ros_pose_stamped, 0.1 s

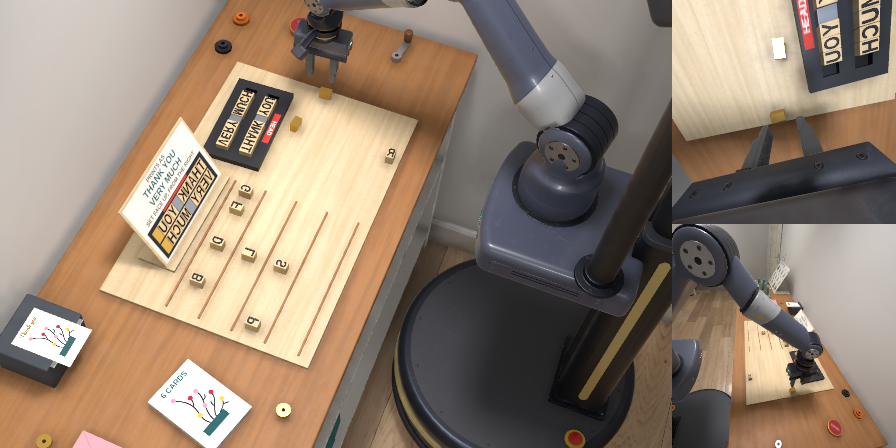R 588 -126 83, 1 0 -100, 100 8 1, 36. Base. Camera 114 1168 1617, 17 -52 -84, -93 -36 4
pose: {position: {x: 0.5877, y: -0.1255, z: 0.0833}, orientation: {x: 0.678, y: 0.735, z: 0.002, w: 0.003}}
gripper: {position: 0.0364}
base: {forward: 0.0000, left: 0.0000, turn_left: 0.000}

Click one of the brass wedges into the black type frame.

pose: {position: {x: 0.5774, y: -0.1305, z: 0.0791}, orientation: {x: 0.678, y: 0.735, z: 0.000, w: 0.002}}
base: {forward: 0.0000, left: -0.0001, turn_left: 0.000}
